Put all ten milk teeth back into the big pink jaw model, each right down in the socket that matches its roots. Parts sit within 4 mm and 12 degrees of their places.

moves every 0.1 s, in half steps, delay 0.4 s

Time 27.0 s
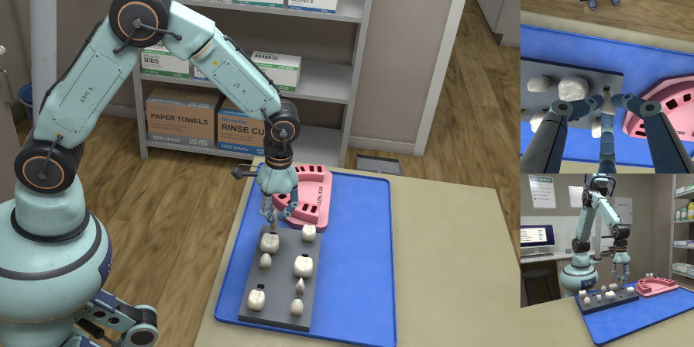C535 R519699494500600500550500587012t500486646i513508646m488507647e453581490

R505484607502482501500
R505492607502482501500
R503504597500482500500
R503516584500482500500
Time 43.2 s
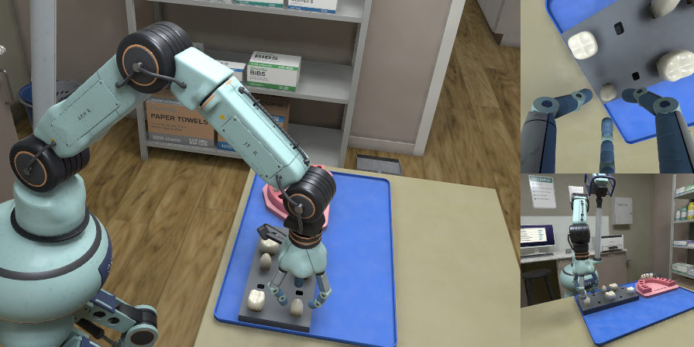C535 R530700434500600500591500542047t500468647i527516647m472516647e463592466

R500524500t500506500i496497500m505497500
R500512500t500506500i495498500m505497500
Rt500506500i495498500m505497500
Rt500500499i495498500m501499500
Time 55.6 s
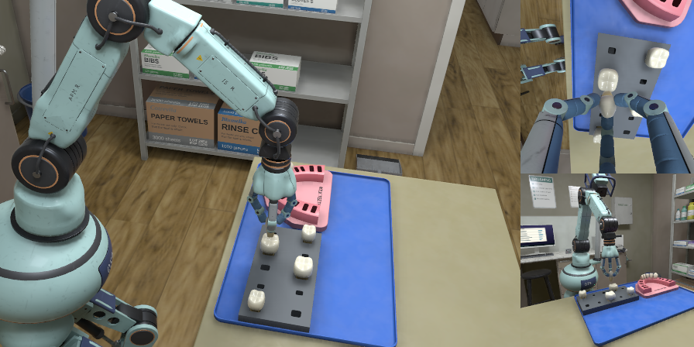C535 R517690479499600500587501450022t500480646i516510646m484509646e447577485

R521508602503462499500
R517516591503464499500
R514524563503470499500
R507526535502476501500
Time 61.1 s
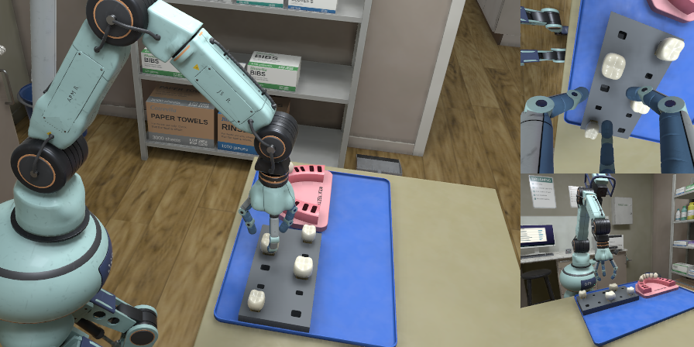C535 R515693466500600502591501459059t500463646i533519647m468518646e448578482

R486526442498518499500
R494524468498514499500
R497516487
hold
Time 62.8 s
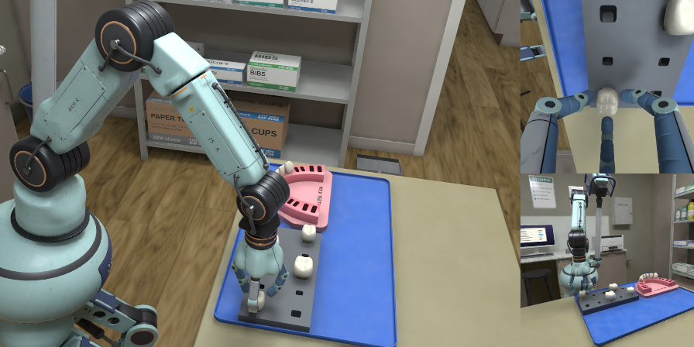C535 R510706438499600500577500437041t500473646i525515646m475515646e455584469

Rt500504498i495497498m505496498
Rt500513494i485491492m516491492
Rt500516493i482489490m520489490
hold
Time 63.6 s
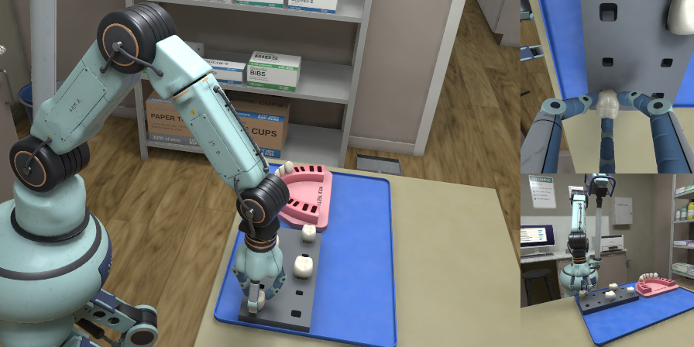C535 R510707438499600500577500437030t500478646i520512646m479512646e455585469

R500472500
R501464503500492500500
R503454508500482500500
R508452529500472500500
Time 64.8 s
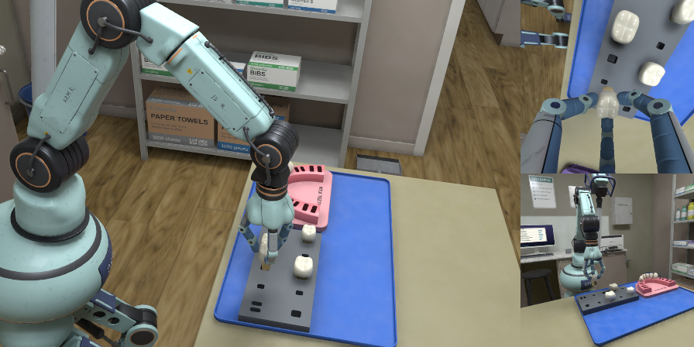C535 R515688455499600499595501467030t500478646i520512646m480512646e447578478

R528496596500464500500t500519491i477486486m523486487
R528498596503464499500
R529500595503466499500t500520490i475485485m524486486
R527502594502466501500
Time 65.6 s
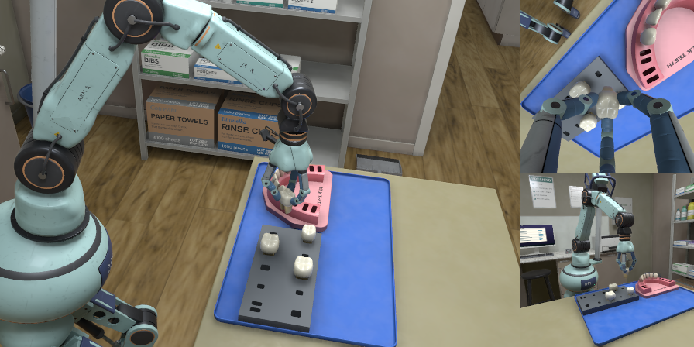C535 R527686497499600499598501520029t500479646i520511646m480511646e451580490

R509522531503478499500
R505514513502488501500
R501506503500496500500
hold
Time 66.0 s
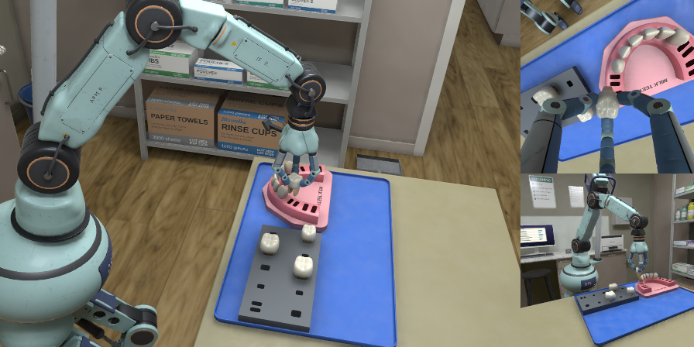C535 R532689515499600499590501544029t500479646i520511646m480511646e457585497

hold
R499510497501502498500
R499520497
R498526499499502497500
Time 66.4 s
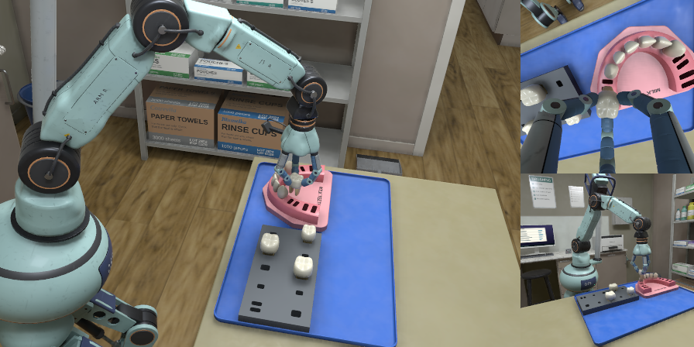C535 R533691518499600499586501551029t500479646i520511646m480511646e459587499

R500528500499502497500
R500526500
R500522500
R500518500
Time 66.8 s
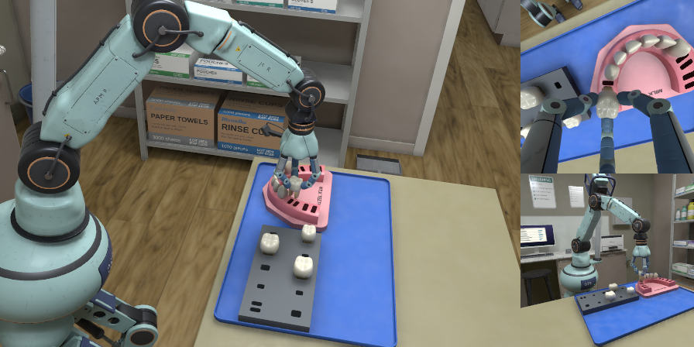C535 R533694518500600500586500550029t500479646i520511646m480511646e460587499

R500518500
R500520500
R500524500
R500530500
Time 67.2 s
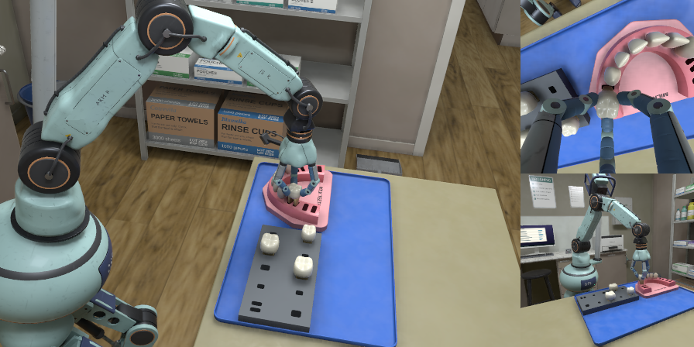C535 R533699518501600499587500550029t500479646i520511646m480511646e461589499

R501530498
R501530498
R500528500
R500522500
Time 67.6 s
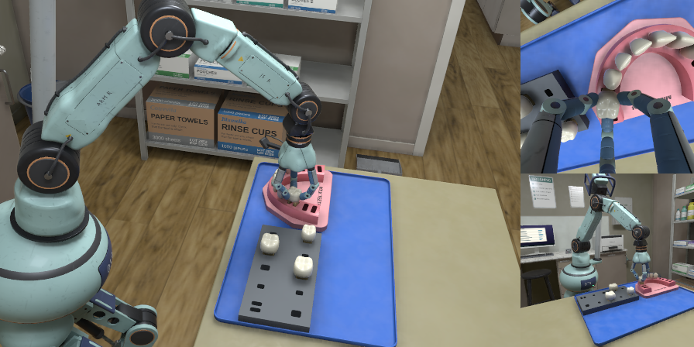C535 R533702518501600499587499550029t500479646i520512646m480512645e463590500

hold
hold
R500512500t500510496i487492494m513492494
R500504500t500501500i499500500m501500500
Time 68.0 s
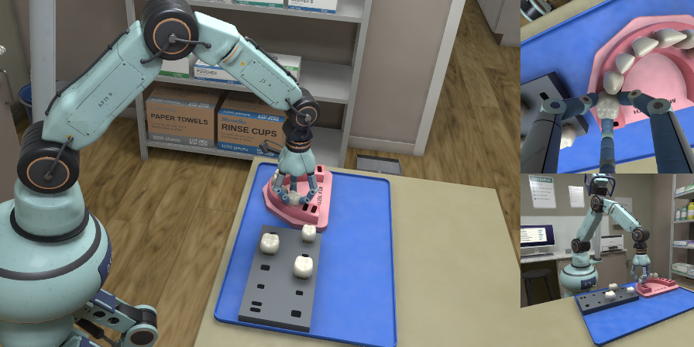C535 R533705518501600500587499550029t500479645i520512646m480512645e464591500

R500502500t500498500i501501500m498501500
R500500500t500496500i503502500m497502500
R500486500t500489500i509505500m491505500
R501470498t500485500i512507500m488507500
R500456496t500489501i509505501m491505501
R502452487500502500500i504502501
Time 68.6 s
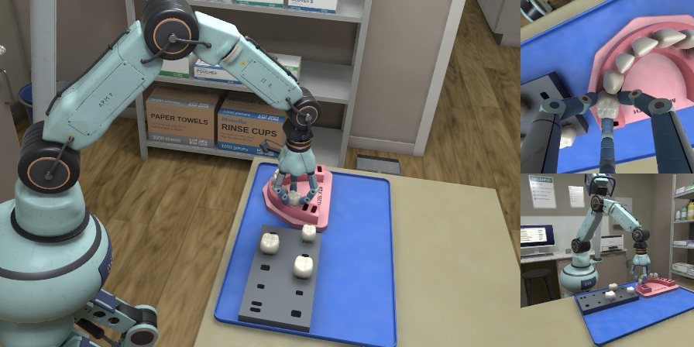C535 R533705518501600499587500550032t500477646i522512646m479512646e464591500

R508458466t500499500
R515468443500502500500
R519484420502502501500
R524498407501504503500
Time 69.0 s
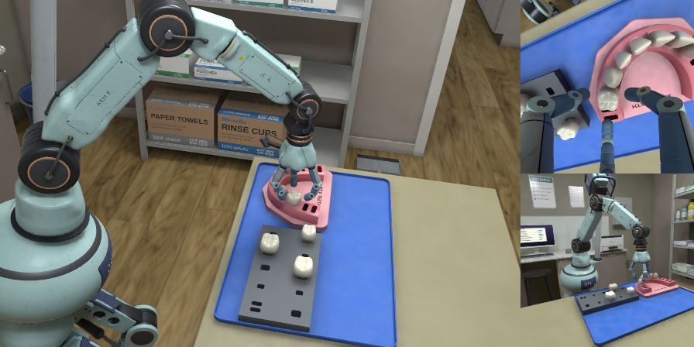C535 R533700517501600499587499550057t500463646i532518646m469518646e462589499

R523514413
R520526427498502499500
R511532454498502499500
R504530478
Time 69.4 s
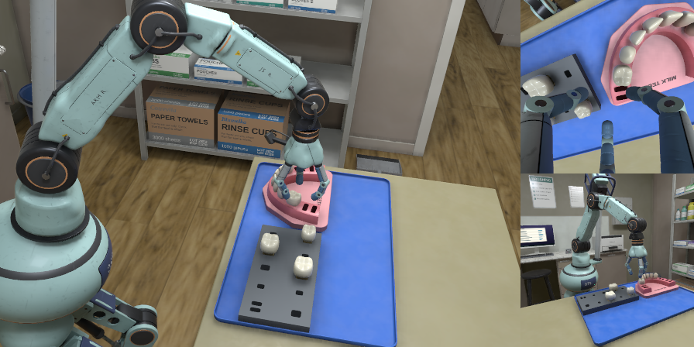C535 R536692506501600500588499548059t500462646i533519647m467519647e460587494

R502518492
R501508498
hold
hold
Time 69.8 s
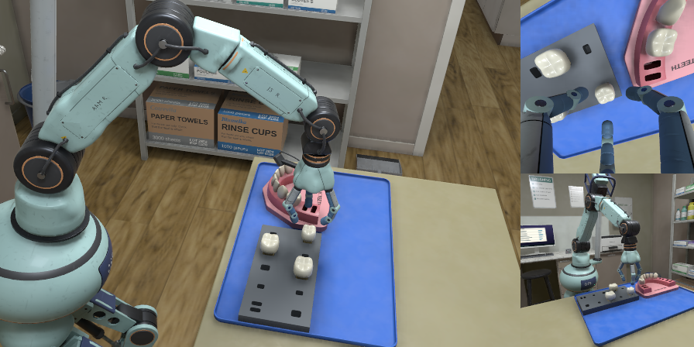C535 R540697490500600500589500546059t500462646i533519647m467519647e465590489

R502508501t500504500i495497499m504497500
R502518501
R502526501t500504501i495497500m504497500
R500528500t500504500i496498500m504498500
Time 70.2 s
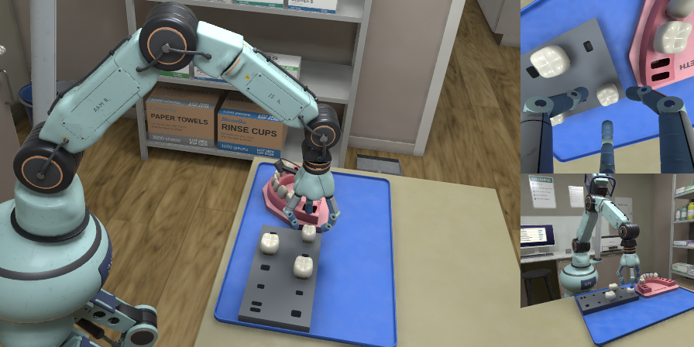C535 R540700490500600500589500546059t500462646i533519647m467519647e466591489

R500526500t500505500i496498500m504498500
R500522500t500505500i496498500m504498500
R500512500502500501500t500505500i496498500m504498500
R500504500t500505500i496498500m504498500
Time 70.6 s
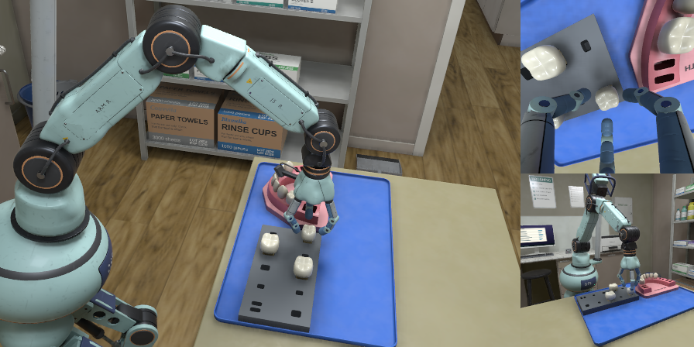C535 R540704490500600500589500546050t500467647i528516647m471516647e467593489

R500500500500500500500t500505500i496498500m504498500
Rt500505500i496498500m504498500
Rt500505500i496497500m504498500
Rt500504499i495497498m505497498
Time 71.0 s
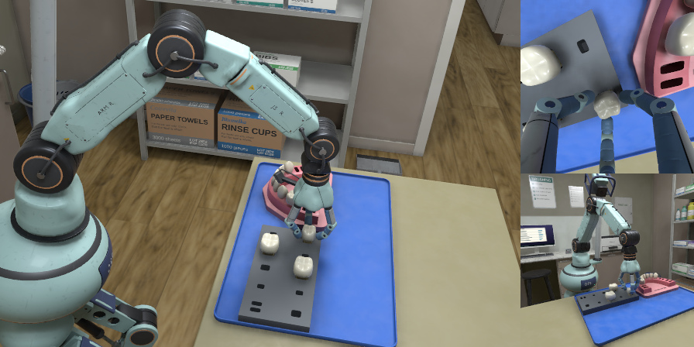C535 R540707490499600500589500546039t500473647i523514647m476514647e469595489

Rt500511495i485491493m515491493
Rt500519490i476486485m524486485
Rt500521489i474485484m526484484
R500492500t500520490
R500482500
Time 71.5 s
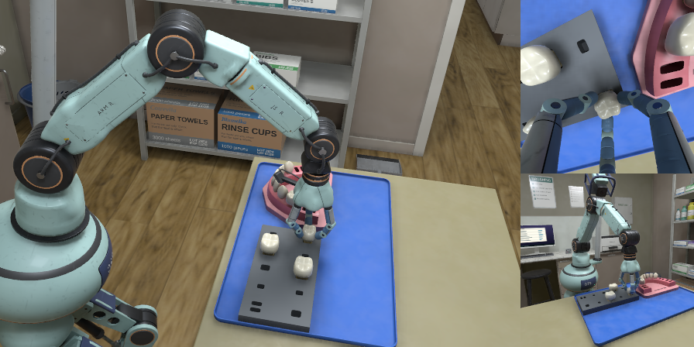C535 R540707490500600500589500546032t500477647i521512647m479513647e469595489

R500476500i476486485
R500472500500502500500
R499462502500510500500
R501452507500518500500
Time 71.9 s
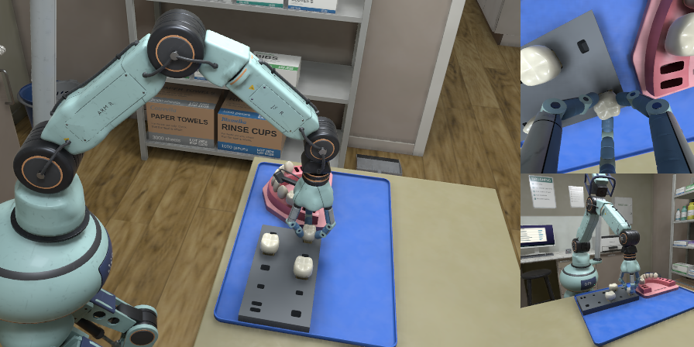C535 R540707490500600500589500546028t500479646i519511646m480512646e469595489

R500448527499526502500
R499450547499534502500
R499460566500536500500
R499468578500536500500
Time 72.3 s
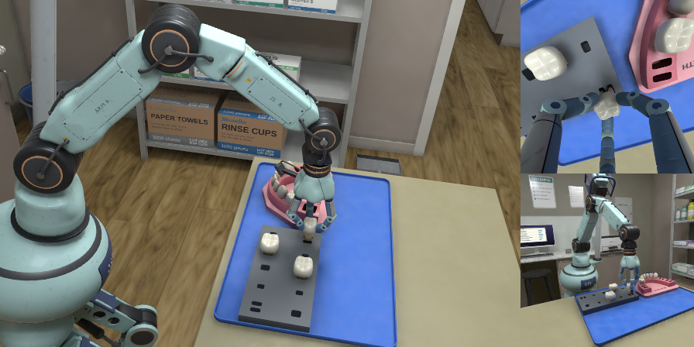C535 R540701490500600500590500544028t500479646i519511646m480512646e466592489

R499478584502536501500
R499484589502538501500
R497492588500536500500i475487485
R499494589500536500500
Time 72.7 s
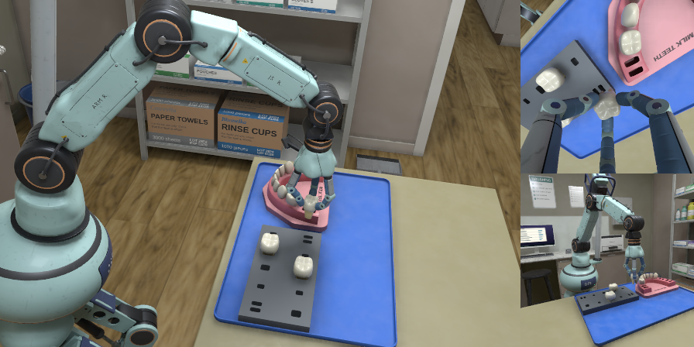C535 R540690499500600500598500522028t500479646i519511646m480512646e463589492

R499494589502538501500
R499496589502538501500
R499500589500536500500
R500504587500536500500
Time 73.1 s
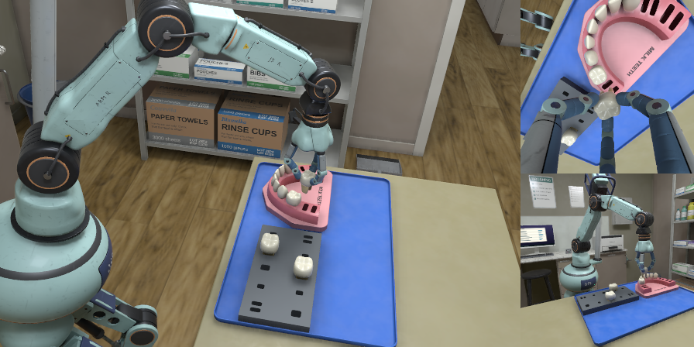C535 R539686518499600500600501494028t500479646i519511646m480512646e462589499

R499510584500536500500
R499516575501536498500
R500524554503532499500
R499526529502524501500
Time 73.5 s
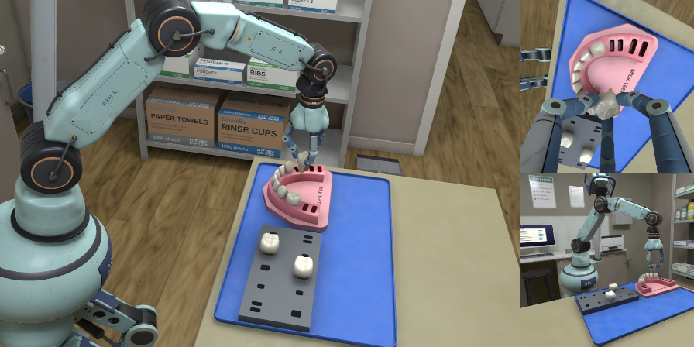C535 R539686537499600499594501467028t500479646i519511646m480512646e464593507

R499514511
hold
R500500500501500498500
hold
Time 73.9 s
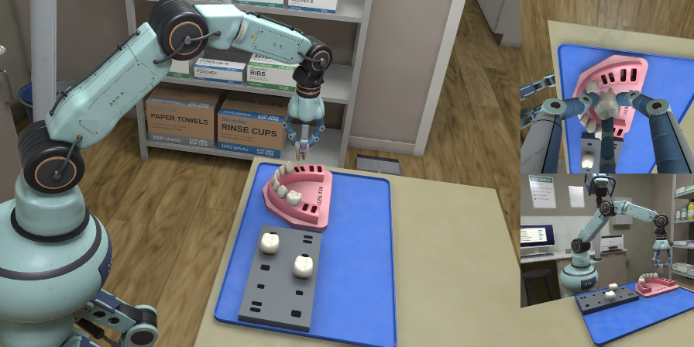C535 R538689553499600499583500444028t500479646i519511646m480512646e466598515

Ri475488485m525483484
R500502500
R502510501499504502500
R505522503498506504500
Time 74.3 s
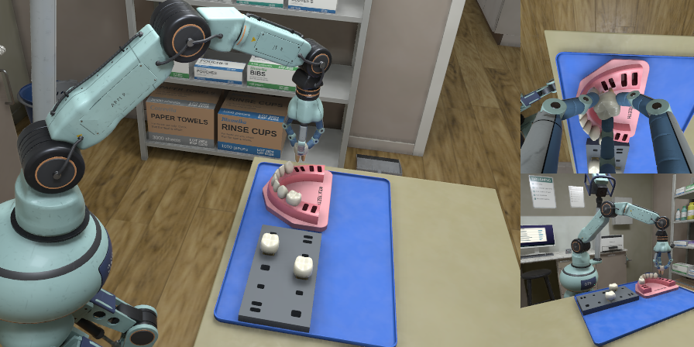C535 R538691554499600500580501439028t500479646i519511646m480512646e467599516

R505528503498506504500
R504530502501504503500
R502524501
R500520500i476487486
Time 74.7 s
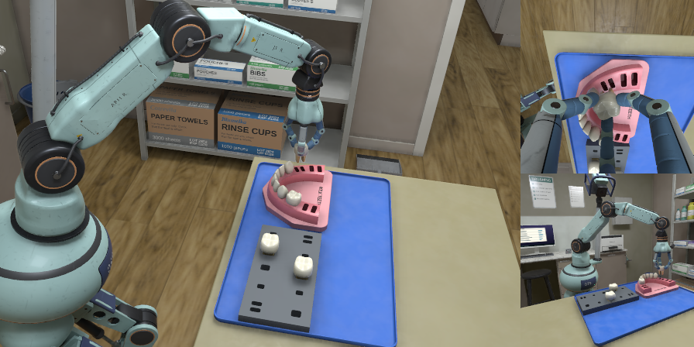C535 R539692554499600500579501438028t500479646i518512646m479512646e467600516

R500520500
R500520500
R500520500
R500522500
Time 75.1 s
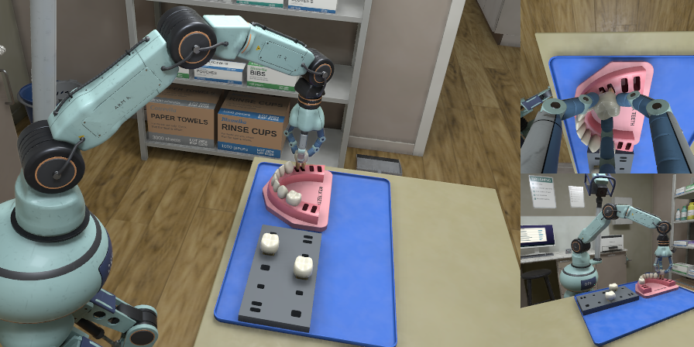C535 R539698555497600500577502436028t500479646i518512646m479512646e470604517

R500526500
R501526498
R501526498
R501524498
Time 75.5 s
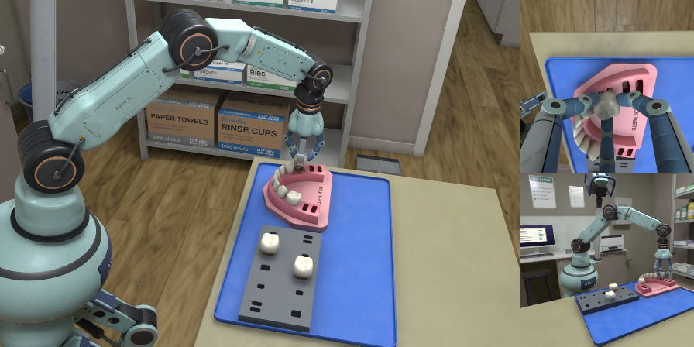C535 R539701555497600500577502436028t500479646i518511646m479512646e471605517

R501522498
Ri477486485m526486485
hold
hold
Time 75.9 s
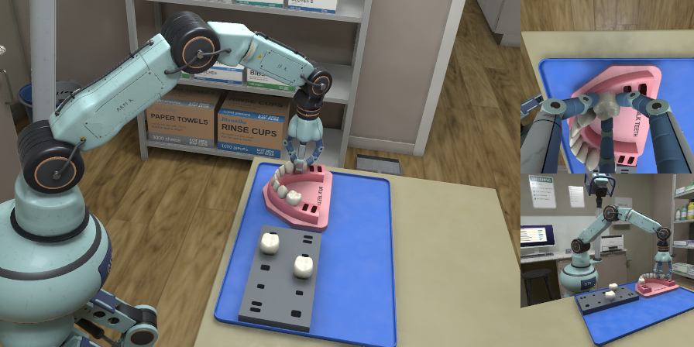C535 R539705555497600500577502436028t500478646i518511645m479511646e471606518

R500512500t500510496i487493494m514492494
R500504500t500501500i499500500m500500501
R501502498t500498500i501501500m498501500
R501498498t500496500i503502500m497502500
R498486499t500490500i509506501m492505500
R498472499t500480500i518510501m484510500
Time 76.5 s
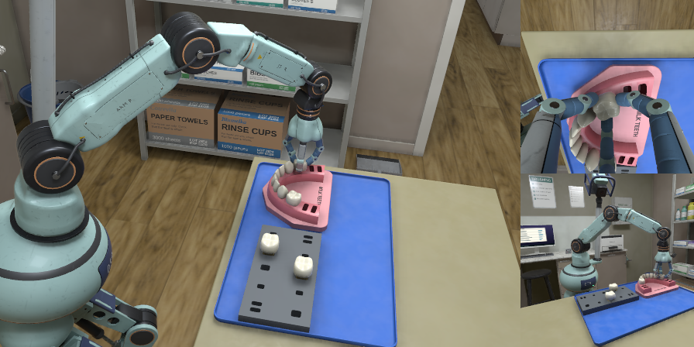C535 R539705555497600500577502436029t500477646i518511645m479511646e472607518

R498462495t500485500i514508501m488507500
R496458485t500492500
R488464461t500499500
R481472435498502499500
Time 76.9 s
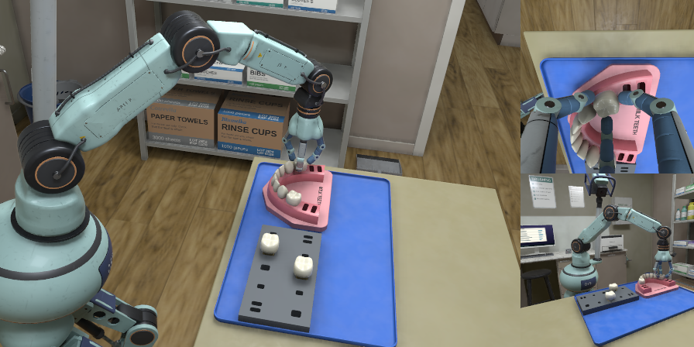C535 R539703555497600500577502436044t500469646i524514646m473515646e471606518

R474478413
R469486404501500498500
R469492400
R469496400
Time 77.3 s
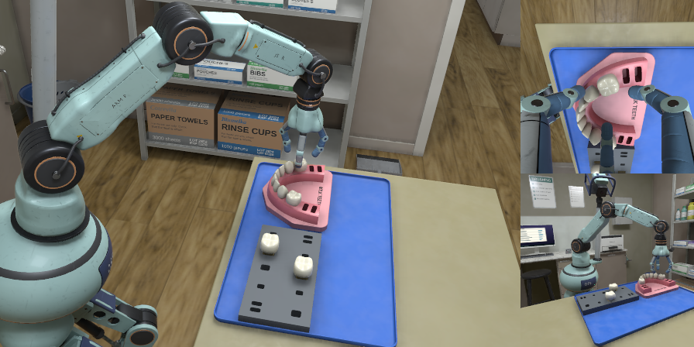C535 R538695549497600500577502436068t500457646i536521646m464521646e468600514

R469498400
R469500400498500499500
R471502401
R469504400
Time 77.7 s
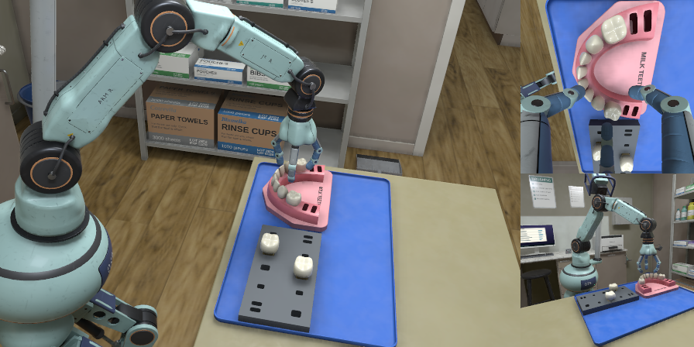C535 R531692528499600500577501436068t500458646i536521646m463521646e461589504

R471506401
R471510401
R472516408498500499500
R474522418
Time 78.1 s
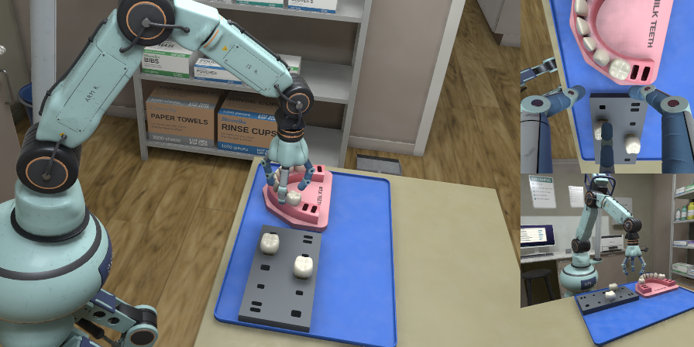C535 R525693506499600500577501436068t500458646i536521646m463521646e454583495

R484526443
R491526469
R496516489
R499506497
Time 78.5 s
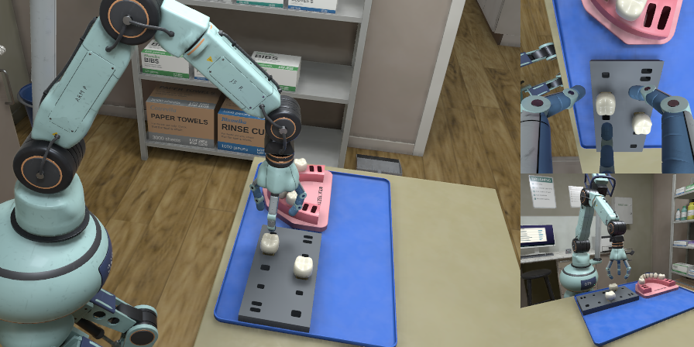C535 R519695486500600500577501436068t500458646i536521646m463521646e451579488

hold
hold
R500508500500502500500t500505500i496497500m504498500
R500518500
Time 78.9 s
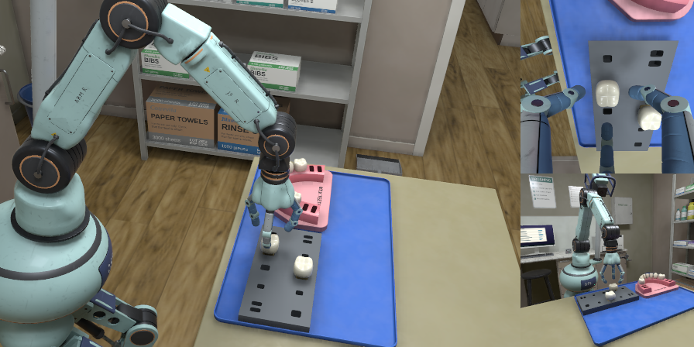C535 R517700479500600500577500436068t500458646i536521646m463521646e452580485

R500524500t500505500i496498500
R500528500t500505500i496498500m504498500
R500526500t500505500i496498500m504498500
R500522500t500505500i496498500
R500512500t500505500i496498500m504498500
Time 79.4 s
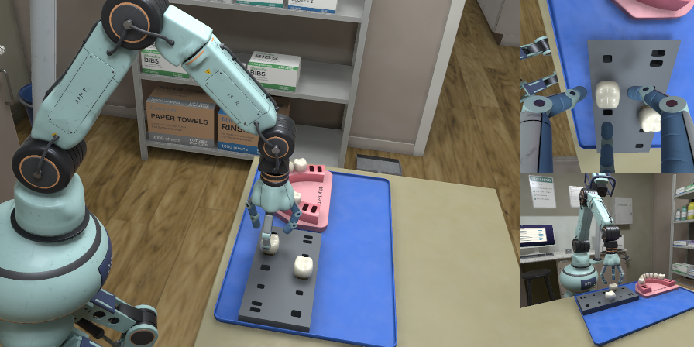C535 R517701479499600500576500435062t500461647i533519647m466519646e453581485

Rt500505500i496498500
Rt500505500i496498500m504498500
Rt500505500i496498500
Rt500502500i499499500m503498500
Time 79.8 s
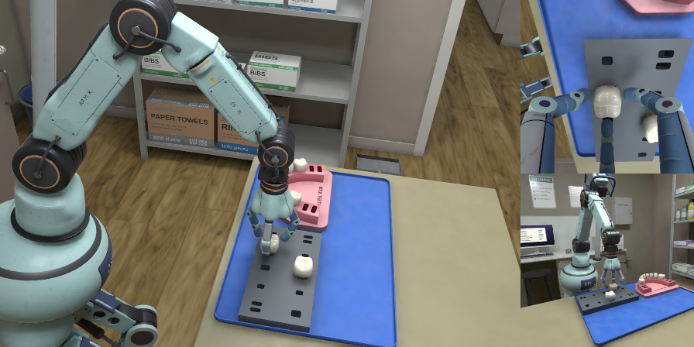C535 R517707479499600500576500435052t500467647i529517647m470517646e456583485

Rt500499500i501500500m503498501
Rm503498501
Rt500506498i493495497m505497498
Rt500515495i482489493m515492493
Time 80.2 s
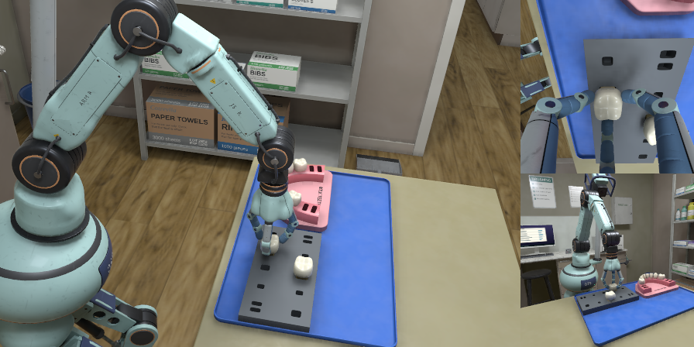C535 R517707479500600500576500435042t500473647i525515647m474515646e456583485

R500492500t500522491i474485487m524487487
R500480500t500520491i476486488m522487488
R500474500t500515494i482488491m517490492
R500470500
R502466501500492500500i482487491
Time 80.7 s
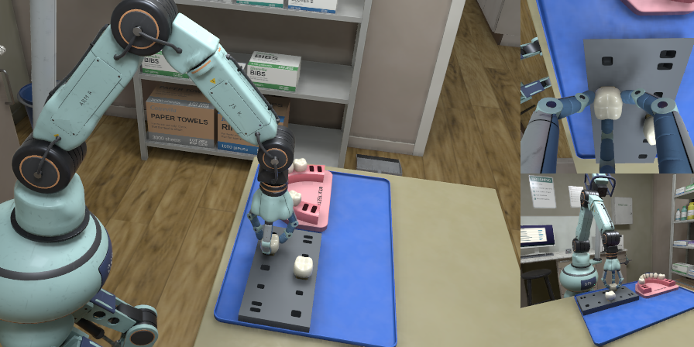C535 R517707479499600500576500435038t500474646i524514646m477513646e456583485

R503458504500480500500
R505456507500470500500
R511458514500466500500
R518464522500464500500
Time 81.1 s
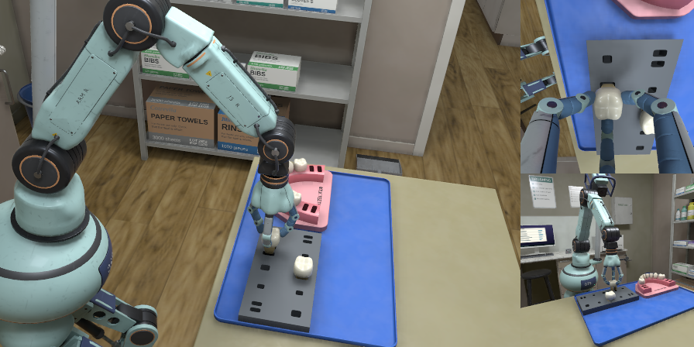C535 R517701479500600500576500436037t500474646i524515646m477513646e453581485

R522470529499462502500
R523478531499462502500
R526482533500462500500
R528486534500464500500
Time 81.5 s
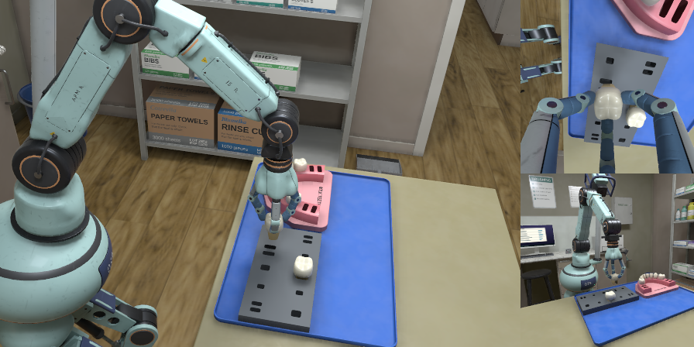C535 R519692482500600500589500454037t500474646i524515646m477513646e449578486

R527488536502464501500
R529492537502462501500
R529494537500462500500i482487491m517491492
R529494537501462498500
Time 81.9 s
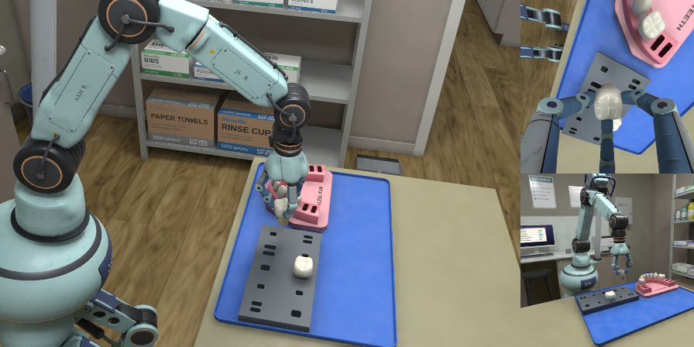C535 R524687488499600499598501481037t500474646i524515646m477513646e450579488

R527496536501464498500
R529498537500464500500
R529500537500462500500
R529502537501462498500
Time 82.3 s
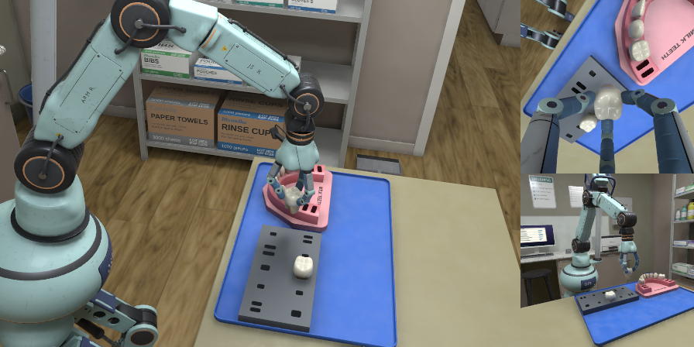C535 R530685496499600500600501510037t500474646i524515646m477513646e454582490

R529504537501464498500
R527508536500464500500
R526514533500464500500
R521522526500468500500
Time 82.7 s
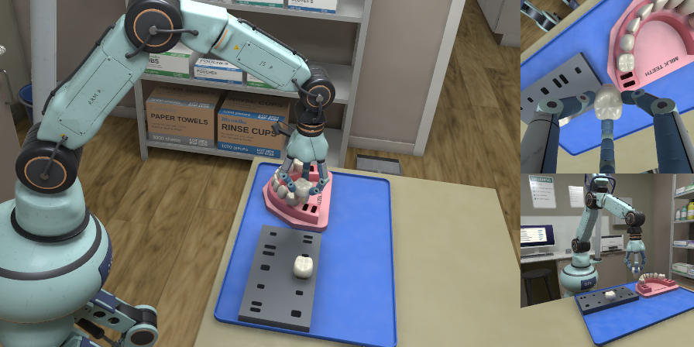C535 R536685504499600500593501537037t500474646i524515646m477513646e458585493

R513526515500476500500
R504518506500486500500
hold
hold
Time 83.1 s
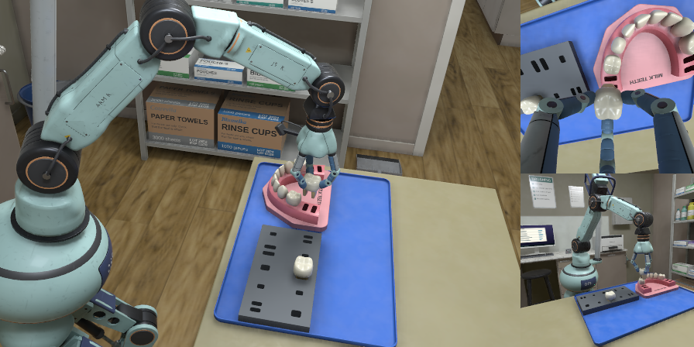C535 R542688512499600500579501561037t500474646i524515646m477513646e463590497

hold
R501510498501502498500
R499522497
R499530497t500515494i482486491m516492493
